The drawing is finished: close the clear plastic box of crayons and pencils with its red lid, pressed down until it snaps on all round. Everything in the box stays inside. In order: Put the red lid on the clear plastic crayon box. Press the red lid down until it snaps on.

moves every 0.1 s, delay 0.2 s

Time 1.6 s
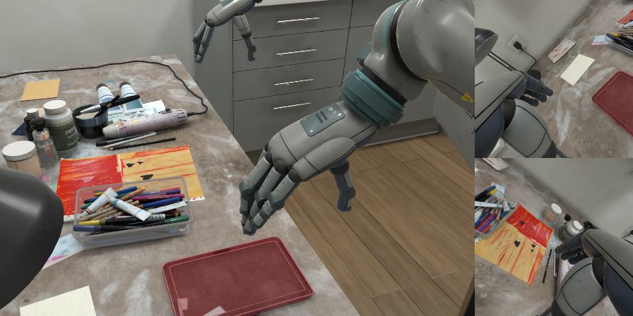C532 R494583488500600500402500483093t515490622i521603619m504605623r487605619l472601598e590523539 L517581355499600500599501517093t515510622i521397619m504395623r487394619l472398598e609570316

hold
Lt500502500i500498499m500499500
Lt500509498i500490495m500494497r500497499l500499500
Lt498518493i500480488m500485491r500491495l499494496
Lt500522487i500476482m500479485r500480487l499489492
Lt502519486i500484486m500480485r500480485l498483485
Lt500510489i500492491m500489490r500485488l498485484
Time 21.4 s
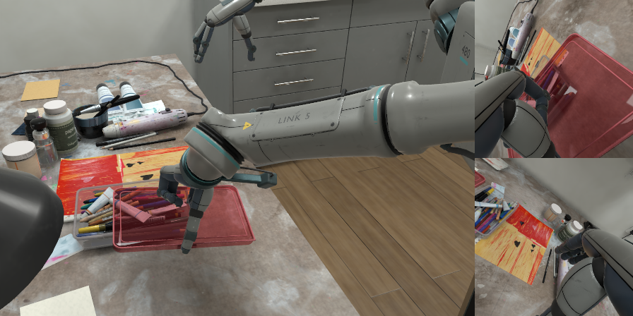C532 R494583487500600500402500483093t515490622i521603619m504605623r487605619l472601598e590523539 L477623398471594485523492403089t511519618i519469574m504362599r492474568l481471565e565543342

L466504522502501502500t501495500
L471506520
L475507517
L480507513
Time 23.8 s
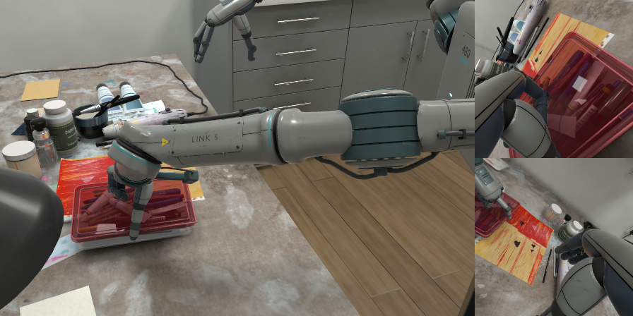C532 R494583487500600500402500483093t515490622i521603619m504605623r487605619l472601598e590523539 L452636419478597492521497402087t514517618i519469574m503360597r492474568l481471565e544567375

Lt498505500m501497500
Lt498505500m501504508
Lm501504508
Lt501499500m500505508
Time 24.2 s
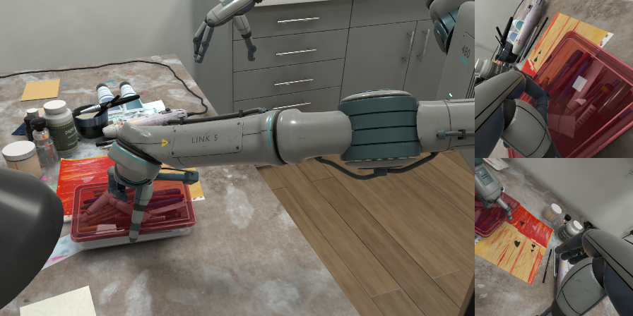C532 R494583487500600500402500483093t515490622i521603619m504605623r487605619l472601598e590523539 L452637419478597492521497402093t513521618i519469574m504357596r492474568l481471565e544567375

Lt502495500m500505508
hold
Lt502494500m500503505
Lt498494500m501498500
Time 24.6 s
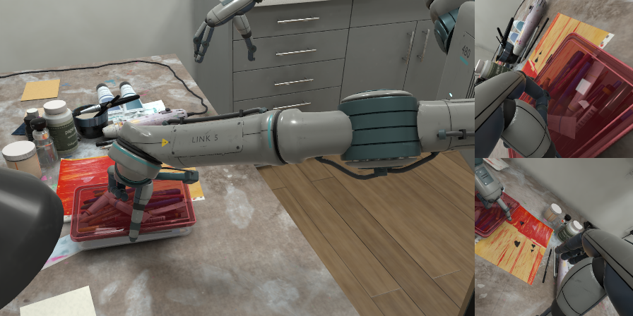C532 R494583488500600500402500483093t515490622i521603619m504605623r487605619l472601598e590523539 L452636419478597493521497402092t514520618i519469574m504358603r492474568l481471565e544567375

Lt494495500m501493494
Lt490498499m502489486
Lt490503499m502490486
L500498501t493505499m500494491
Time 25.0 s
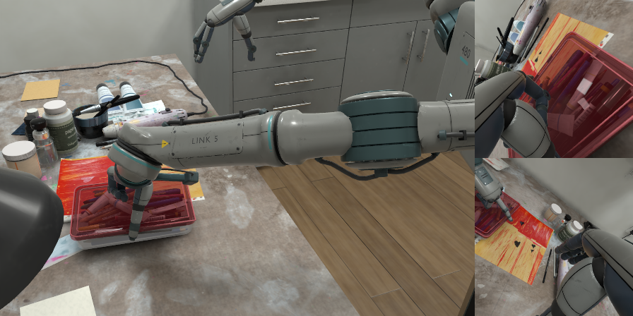C532 R494583487500600500402500483093t515490622i521603619m504605623r487605619l472601598e590523539 L452636419478597493521497402090t511515617i519469574m504352599r492474568l481471565e544567374

L501490499500499500500t501507500m499502502
L501483497501498499500t507504501m499505507
L500482496506495498500t509500501m499505507
L500485498510491498500m500503505
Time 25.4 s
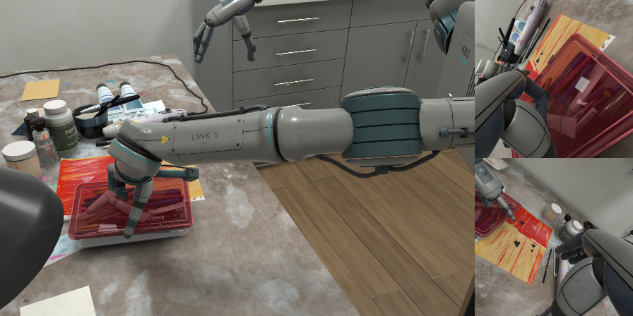C532 R494583488500600500402500483093t515490622i521603619m504605623r487605619l472601598e590523539 L453634419478597492522497402093t505521617i519469574m505346590r492474568l481471565e544566374

L499488498512489497500
L499491498513489497500t501499500
L499493499514489497500
L499493499513489497500
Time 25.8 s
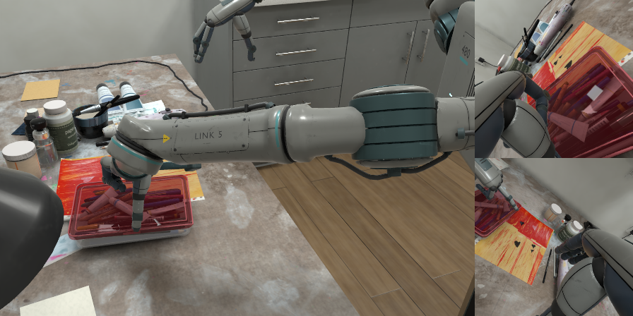C532 R494583487500600500402500483093t515490622i521603619m504605623r487605619l472601598e590523539 L452628418482598504535510407093t513520618i519469574m505350596r492474568l481471565e546562368

L499493499513488497500
L499493499513488498500
L500493499513489497500
L500494498513490497500
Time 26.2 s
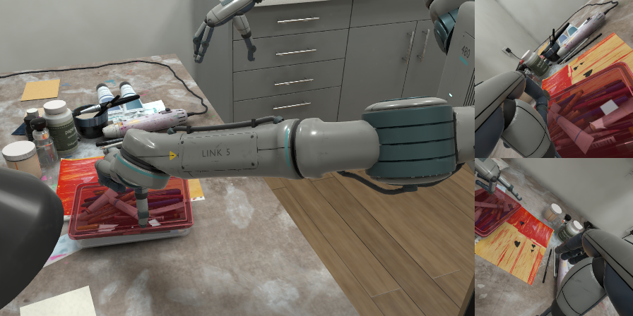C532 R494583487500600500402500483093t515490622i521603619m504605623r487605619l472601598e590523539 L452624418484596521551526418093t513519618i519469574m505350597r492474568l481471565e548563361

L500495499512490498500
L500496499509492498500
L500497500505496499500
hold
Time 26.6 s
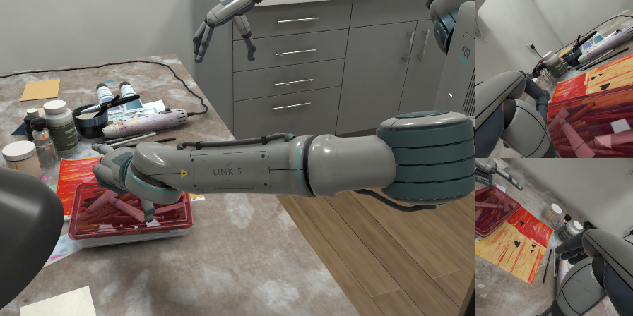C532 R494583487500600500402500483093t515490622i521603619m504605623r487605619l472601598e590523539 L452622419483592536564538433093t513519618i519469574m505350597r492474568l481471565e551564355

hold
hold
Lt505497502i500499506
Lt534476505i502485527r499500506l502499501
Lt559445495i505440542r497483535l498493517
